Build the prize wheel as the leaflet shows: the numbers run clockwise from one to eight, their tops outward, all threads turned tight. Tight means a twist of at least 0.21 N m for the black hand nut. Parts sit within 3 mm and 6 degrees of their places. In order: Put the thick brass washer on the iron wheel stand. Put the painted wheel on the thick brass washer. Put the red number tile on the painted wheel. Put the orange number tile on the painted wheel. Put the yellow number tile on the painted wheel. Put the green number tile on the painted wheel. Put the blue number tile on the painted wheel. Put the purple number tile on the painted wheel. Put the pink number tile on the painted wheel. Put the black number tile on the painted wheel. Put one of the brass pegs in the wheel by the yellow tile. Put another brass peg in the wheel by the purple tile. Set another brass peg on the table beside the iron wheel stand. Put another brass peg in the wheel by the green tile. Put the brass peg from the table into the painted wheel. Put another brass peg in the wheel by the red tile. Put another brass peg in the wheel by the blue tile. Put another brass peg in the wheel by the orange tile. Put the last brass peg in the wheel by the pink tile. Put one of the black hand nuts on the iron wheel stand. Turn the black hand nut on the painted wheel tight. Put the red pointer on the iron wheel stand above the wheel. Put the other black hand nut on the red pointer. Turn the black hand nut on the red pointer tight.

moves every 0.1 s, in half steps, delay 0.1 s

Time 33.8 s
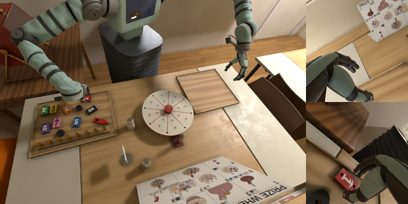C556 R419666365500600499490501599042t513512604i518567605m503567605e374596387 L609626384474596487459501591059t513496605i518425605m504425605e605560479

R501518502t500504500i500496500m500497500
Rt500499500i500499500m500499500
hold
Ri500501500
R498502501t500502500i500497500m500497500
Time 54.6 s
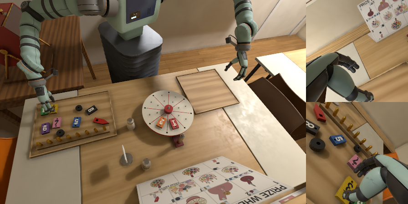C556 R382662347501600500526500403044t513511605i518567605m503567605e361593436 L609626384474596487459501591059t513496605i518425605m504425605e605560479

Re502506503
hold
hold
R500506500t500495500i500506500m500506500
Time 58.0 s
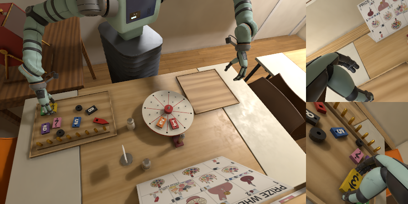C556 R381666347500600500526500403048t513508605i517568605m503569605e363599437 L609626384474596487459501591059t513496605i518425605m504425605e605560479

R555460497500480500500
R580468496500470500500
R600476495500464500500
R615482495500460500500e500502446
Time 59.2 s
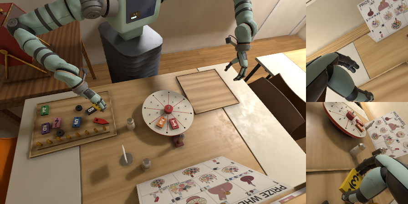C556 R447651343499600501588501453048t513508605i517568605m503569605e367593397 L609626384474596487459501591059t513496605i518425605m504425605e605560479

R621486494501456497500e570514400
R621484494501458497500e579530411
R621484494501458497500e592544420
R621484494501456497500e603548427
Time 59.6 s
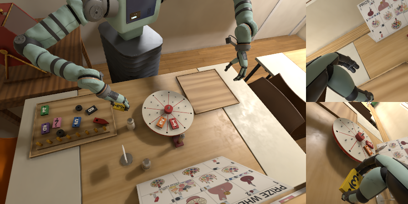C556 R473648342498600501599502484048t513508605i517568605m503569605e383596375 L609626384474596487459501591059t513496605i518425605m504425605e605560479

R621484494501456497500e613546435
R619488495501458497500
R610502496501462497500
R595518498501466497500
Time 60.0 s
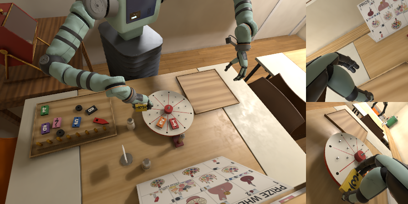C556 R499646340498600502599501516048t513508605i517568605m503569605e407605361 L609626384474596487459501591059t513496605i518425605m504425605e605560479

R566536500501476497500
R535546500499488498500
R512532500t501532493i500479496m501489498
R501512502
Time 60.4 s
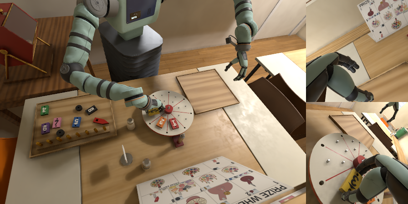C556 R512653340499600503595500531048t513508605i517568605m503569605e424612358 L609626384474596487459501591059t513496605i518425605m504425605e605560479

hold
hold
R501504502
R501508502499502498500
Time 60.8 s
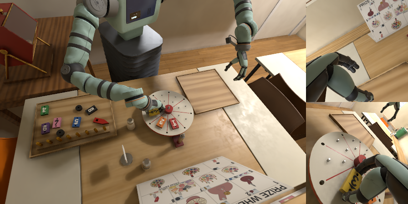C556 R512654340499600502595500531048t511508604i518568605m503569605e424613358 L609626384474596487459501591059t513496605i518425605m504425605e605560480

R498510501
R498512501500502500500
R498514501
R498516501
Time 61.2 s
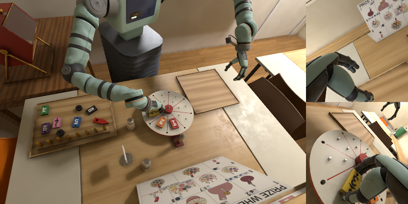C556 R512656340499600502596500529048t511508604i518568605m503569605e424614359 L609626384474596487459501591059t513496605i518425605m504425605e605560480

hold
R499504503
R499504503
Rt504532493m500488498
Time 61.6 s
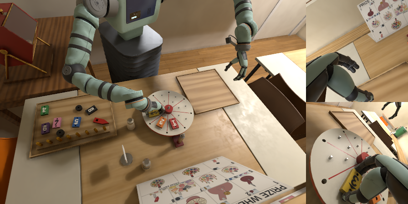C556 R512657340500600502596500529048t511508604i518568605m503569605e424615360 L609626384474596487459501591059t513496605i518425605m504425605e605560479

Rt503524496i500484498m500491499
Rt501508500i500495500m500497500
Rt499500500i500501500m500501500
Rt499499500i500501500m500502500
Rt499499500i500502500m500502500
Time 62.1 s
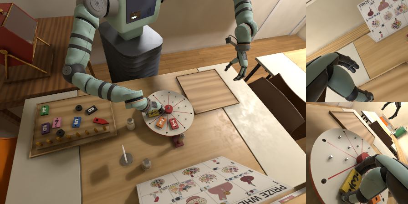C556 R512657340500600502596500529051t512506605i518569605m503570605e424615360 L609626384474596487459501591059t513496605i518425605m504425605e605560479

Rt500499500i500502500m500503500
Rt500495500i500506500m500507500
Rt501493499i500508500m500512500
Rt501495500i500506500m500512500
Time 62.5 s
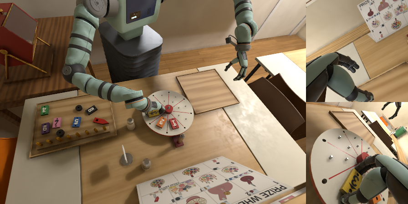C556 R512657340500600502596500529058t512503605i518574605m503573605e424615360 L609626384474596487459501591059t513496605i518425605m504425605e605560479

Rt501499500m500511500
R498500501
R498486501
R498468501m501500500
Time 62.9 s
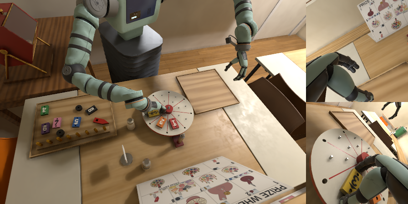C556 R512657340500600502596500529069t512500604i518578605m503584605e424615360 L609626384474596487459501591059t513496605i518425605m504425605e605560479

R489450502500502500500m500494500
R476442503500508500500
R443454502500518500500
R411474503500526500500
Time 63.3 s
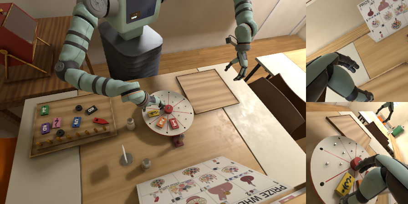C556 R508646340500600502597500525066t513500604i518578605m503580605e420609357 L609626384474596487459501591059t513496605i518425605m504425605e605560480

R390494504500532500500m500499500e389470538
R381512505501536502500e384468552
R377520506501538502500e388458562
R375522507501540502500e395450569
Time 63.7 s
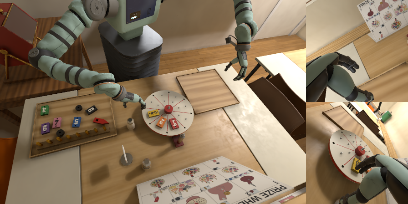C556 R484645341500600501600500500066t513500604i518578605m503579605e397602365 L609626384474596487459501591059t513496605i518425605m504425605e605560480

R375522507500540500500e406450577
R377522506498538501500e418460584
R377520506499538503500e428468589
R375520507501538502500e439486596
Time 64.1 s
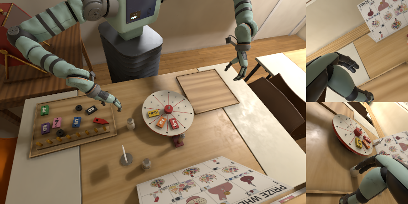C556 R457649342501600501596500471066t513500604i518578605m503579605e376592382 L609626384474596487459501591059t513496605i518425605m504425605e605560479

R374522505499540503500
R373522503499540503500
R374522505499540503500
R372522506499540503500
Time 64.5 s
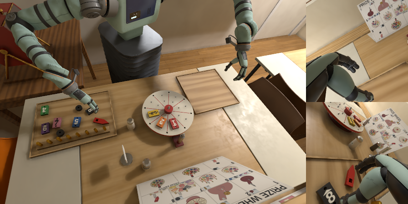C556 R431653343501600501583500444066t513500604i518578605m503579605e364590404 L609626384474596487459501591059t513496605i518425605m504425605e605560479

R372522506498540501500
R371522504498540501500
R372522506499540503500
R372520506499540503500
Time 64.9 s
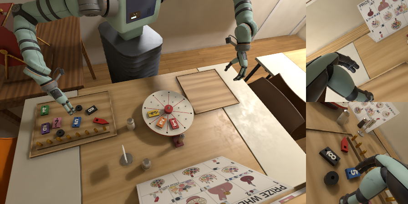C556 R404657343501600500563500423066t513500604i518578605m503579605e361591422 L609626384474596487459501591059t513496605i518425605m504425605e605560479

R372520506499538503500
R378522507499538503500
R398518506498532501500
R423514505498524501500
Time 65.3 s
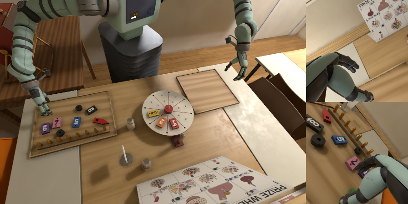C556 R378661344501600500540500408066t513500604i518578605m503579605e361591432 L609626384474596487459501591059t513496605i518425605m504425605e605560479

R455508504499514503500
R483504503
hold
hold
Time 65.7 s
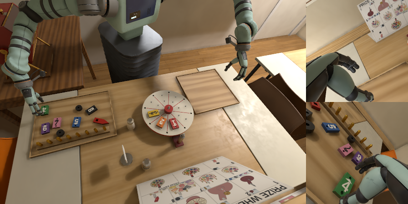C556 R370662344500600500532500405066t513500604i518578605m503579605e361592434 L609626384474596487459501591059t513496605i518425605m504425605e605560479

R498518501
R498532501499500498500
R498534501
R501528502
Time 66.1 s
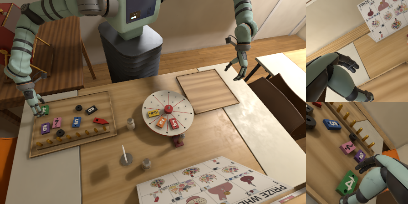C556 R370666345501600499532499405066t513500604i518578605m503579605e362595433 L609626384474596487459501591059t513496605i518425605m504425605e605560479

R501516502
hold
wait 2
R500502500t500505500i500495500m500494500
hold
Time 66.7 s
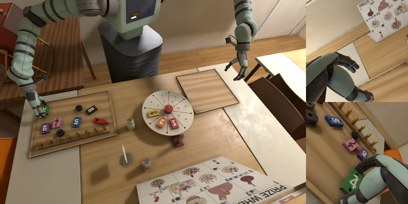C556 R370669345500600499532499405066t513500604i518578605m503579605e362598433 L609626384474596487459501591059t513496605i518425605m504425605e605560479

Rt500505500i500495500
Rt500505500i500495500m500495500
Rt500505500i500495500m500495500
Rt500505500i500495500m500495500
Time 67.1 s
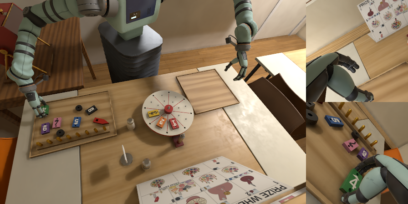C556 R370669344500600499532499405054t513506604i518572605m503572605e363598433 L609626384474596487459501591059t513496605i518425605m504425605e605560479

Rt500501500i500499500m500500501
Rt500512500i499493500m500497500
Rt501524497i499486499m500493499
Rt502532494i499480497m500490498
hold
Rt502531493i500479496m500488498
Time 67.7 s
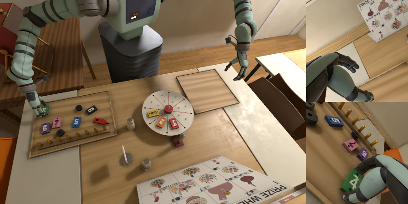C556 R370669344500600499532499405048t512509605i517569606m503570605e362598433 L609626384474596487459501591059t513496605i518425605m504425605e605560479

hold
hold
hold
R499492503
R503484501500498500500
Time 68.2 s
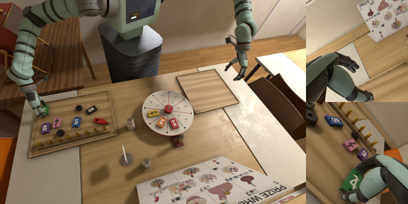C556 R370669344500600499532499405048t512509605i518569605m503570605e362598433 L609626384474596487459501591059t513496605i518425605m504425605e605560479

R520476502500484500500
R540472504500468500500
R565476507500448500500
R587484508500432500500
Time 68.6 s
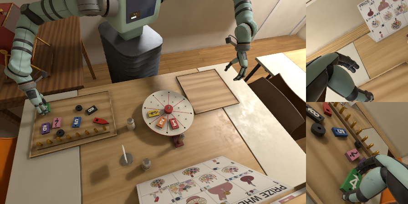C556 R377663345500600500548500412048t512509605i518569605m503570605e362595433 L609626384474596487459501591059t513496605i518425605m504425605e605560479

R599488507500422500500
R601490508502420499500
R603492507502420499500
R603492507502418499500
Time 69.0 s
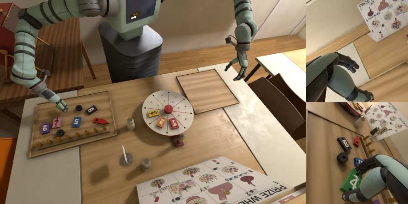C556 R398660346500600500588500452048t512509605i518569605m503570605e362596425 L609626384474596487459501591059t513496605i518425605m504425605e605560479

R601492508502418499500
R601492508501418497500
R601492508501420497500
R601492508502420499500
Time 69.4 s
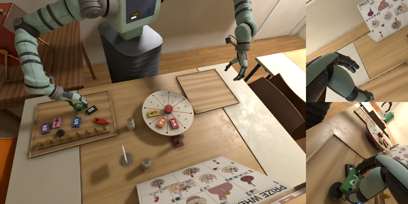C556 R420659348500600500599500512048t512509605i518569605m503570605e365597407 L609626384474596487459501591059t513496605i518425605m504425605e605560479

R601492508500420500500
R601490508500418500500
R601490508502418499500e578518398
R603490507502420499500e591528407
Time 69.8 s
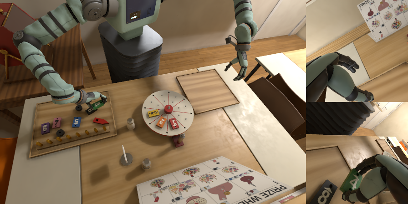C556 R442657350500600500574500567048t512509605i518569605m503570605e376598385 L609626384474596487459501591059t513496605i518425605m504425605e605560479

R603490507501420497500
R601490508499420498500
R601490508499422498500
R603490507499422498500
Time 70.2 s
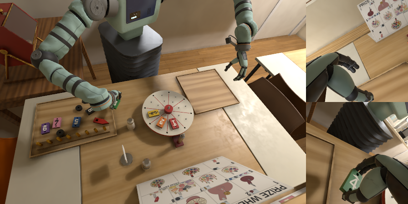C556 R465655351500600501522499598048t512509605i518569605m503570605e398604366 L609626384474596487459501591059t513496605i518425605m504425605e605560479

R601490508499422498500
R601490508499420498500
R602490510499420498500e640466463
R602492510499422498500e640446472
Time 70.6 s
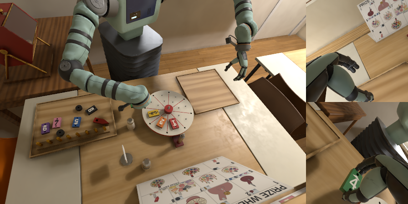C556 R487653353500600502462498592048t512509605i518569605m503570605e427605354 L609626384474596487459501591059t513496605i518425605m504425605e605560479

R599494507499424498500e638444488
R591496507499428498500t503531492m501489497e627450504
R571504508499442498500e598468515
R548510506498460497500e565488518
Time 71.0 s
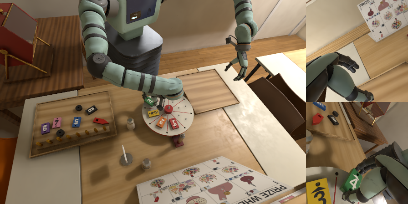C556 R508652354499600502418498558048t512509605i518569605m503570605e458593351 L609627384474596487459501591059t513496605i518425605m504425605e605560480

R523510502498480497500e532498511
hold
hold
hold
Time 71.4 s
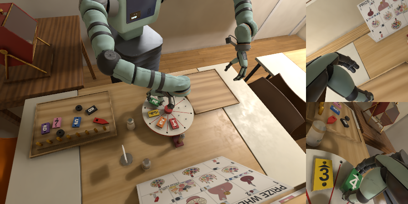C556 R513654354500600502411499546048t512509604i518569605m504570605e466592353 L609626384474596487459501591059t513496605i518425605m504425605e605560479

R498506504500502500500
R498510504498502501500
R499512503
R498512501
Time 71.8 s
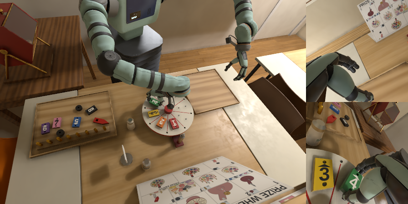C556 R513655355500600501412499547048t512509604i518569605m504570605e466592353 L609626384474596487459501591059t513496605i518425605m504425605e605560480

R498514501
R498516501t504531493
R498510501500500500500
hold
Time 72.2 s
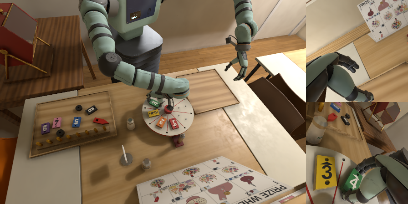C556 R513657355500600501412499547048t513509604i518569605m504570605e467594354 L609626384474596487459501591059t513496605i518425605m504425605e605560480

R498504501
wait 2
Rt502524496i499484498m500492499
Rt501508500i500495500m500497500
Rt500499500i500501500m500501500
Rt500499500i500501500m500501500
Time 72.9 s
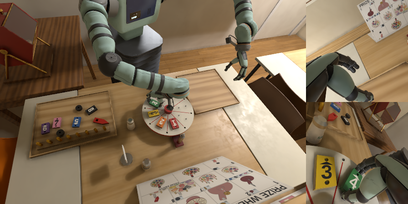C556 R513657355500600501412500547050t513508604i518570606m504570605e467595354 L609626384474596487459501591059t513496605i518425605m504425605e605560479

Rt500499500i500502500m500502500
Rt500498500i500502500m500502500
Rt500493500i500505500m500506500
Rt500489500i500508500m500509500
Ri500506500m500506500
Rt500493499i499502500m500504500
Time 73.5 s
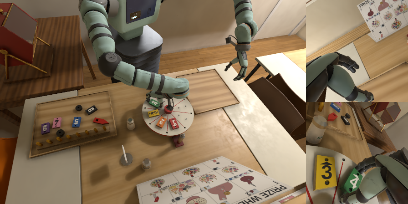C556 R513657355500600501412500547065t513500605i518578606m504578605e467595354 L609626384474596487459501591059t513496605i518425605m504425605e605560479

R498500501t500499500m500499500
R498484501t500506501i499497500m500498500
R498466501t500515501i500493500m500495500
R496452500500502500500t500520501i500490501m500494500
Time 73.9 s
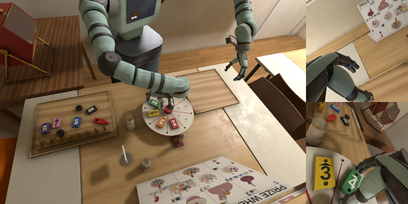C556 R513655355500600501412499547066t513500605i517577606m504578605e467594354 L609626384474596487459501591059t513496605i518425605m504425605e605560480

R487444498500504500500t500515500e490442483
R467442492500510500500t500492499i500506499m500503500
R443448488501516502500
R417474480501524502500i500508499
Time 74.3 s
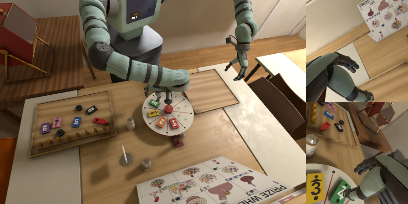C556 R508643353500600500414500552052t513510605i518573606m504575605e462583350 L609627384473596487459501591059t513496605i518425605m504425605e605560480

R400502475501528502500
R392520473501532502500
R389528472500534500500
R387532473500532500500t500499500
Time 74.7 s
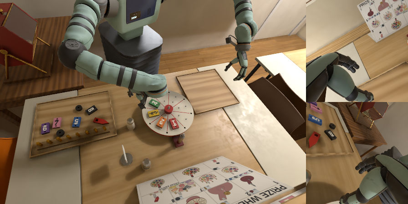C556 R487643348500600500428500569065t513501605i518578605m504578605e441579346 L609626384474596487459501591059t513496605i518425605m504425605e605560480

R387532473501532502500
R389530472501532502500
R390530474500532500500
R390530474498532501500
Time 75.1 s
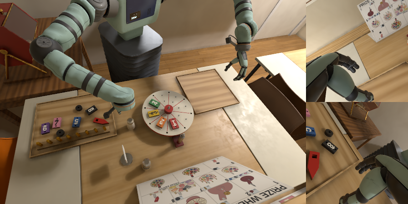C556 R462650341500600501447499585066t513500604i518578605m504578605e419580350 L609626384474596487459501591059t513496605i518425605m504425605e605560480

R390530474498532501500
R389530472500532500500
R390528474500532500500
R391528476498532501500
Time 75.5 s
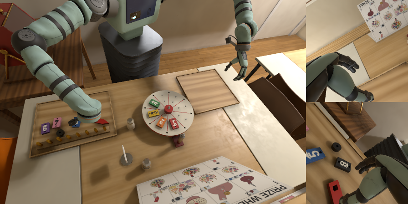C556 R438656335500600501469499595066t513500604i518578605m504578605e404578356 L609626384474596487459501591059t513496605i518425605m504425605e605560480

R395528475498530501500
R415522480498524501500
R438516487498518501500
R465510493
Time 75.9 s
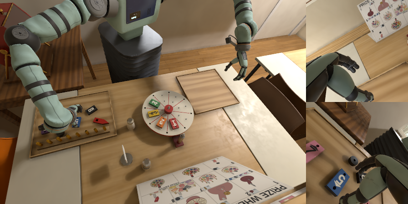C556 R418661330500600500490500599066t513500604i518578605m504578605e397578360 L609626384474596487459501591059t513496605i518425605m504425605e605560479

R490504499500502500500
hold
R501500502
R498502501
R499516503
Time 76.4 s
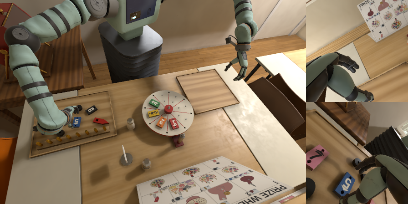C556 R415662329500600500492500600066t513500604i518578605m504578605e396578360 L609626384474596487459501591059t513496605i518425605m504425605e605560479

R502530503
R501532502
R501526502
R499516503
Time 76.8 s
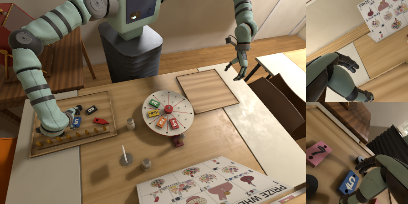C556 R415667329500600501492499600066t513500604i518578605m504578605e397582360 L609626384474596487459501591059t513496605i518425605m504425605e605560479

hold
hold
hold
Rt500505500i500495500m500495500
hold
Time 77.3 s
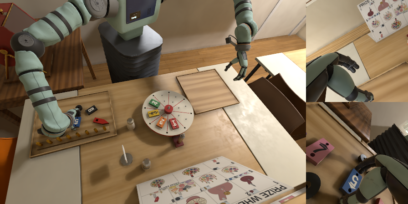C556 R415669330500600500492500600066t513500604i518578605m504578605e397583360 L609626384474596487459501591059t513496605i518425605m504425605e605560479

Rt500505500i500495500m500495500
Rt500505500i500495500m500495500
Rt500505500i500495500m500495500
Ri500495500m500495500
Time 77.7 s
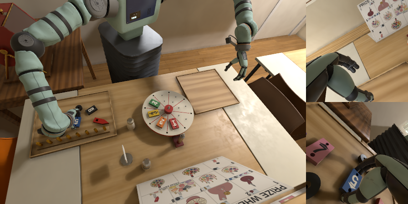C556 R415669330500600500492500600054t513506605i517573605m504572605e397583360 L609626384474596487459501591059t513496605i518425605m504425605e605560479

Rt500501500i500499500m499500500
Rt500512499i500493499m500497499
Rt501524497i500486499m500493499
Rt502532494i500481497m500490498
